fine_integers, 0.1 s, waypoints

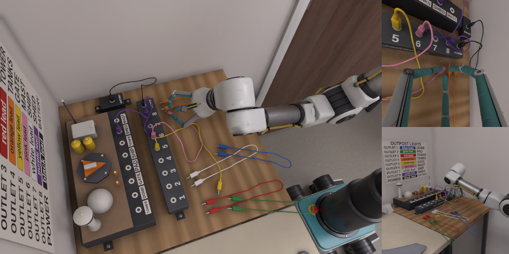R 608 -445 50, 40 -49 -78, -43 -85 32, 20, tips 0 -17 200, 14 8 199, -14 8 200. Base. Camera 756 39 802, -20 -47 -86, -95 32 5
60838,-44543,4998,25655,-4745,7038,1972,0,-1651,19967,1411,819,19948,-1371,816,19970,0,0,0

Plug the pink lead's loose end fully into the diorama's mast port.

60812,-44494,3848,25588,-4730,7076,1989,0,-1663,20009,1406,861,19982,-1395,838,19980,-2,45,-1
